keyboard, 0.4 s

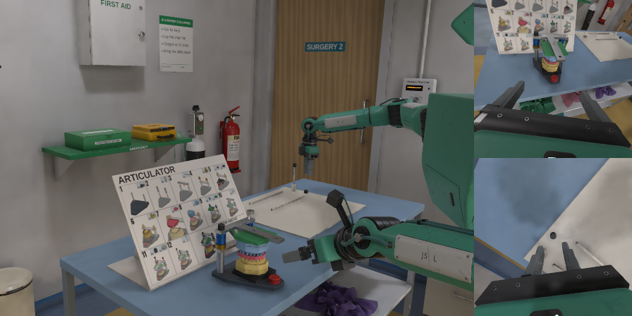R 325 438 1816, 0 100 0, 20 0 -98, 36. L 168 384 851, -42 50 76, 88 1 48, 110. Base. Camera 540, 1 21 98, 100 -3 0

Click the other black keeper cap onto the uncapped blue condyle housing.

R> a1 f41
